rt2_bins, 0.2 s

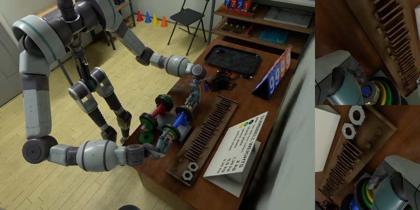R 639 -72 143, -1 100 -1, 18 -1 -98, 38, tips 21 16 153, 22 96 154, 9 54 93. L 608 196 88, 0 -100 -1, -18 -1 98, 40, tips 21 -16 153, 21 -99 155, 8 -54 93. Base. Camera 990 -550 1090, -42 50 -75, 82 56 -9

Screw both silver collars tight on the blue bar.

0 128 128 103 128 128 128 169 128 128 128 128 129 128 128 128 128 128 128 128 128 128 128 168 128 128 128 128 128 128 128 128 128 128 128 128
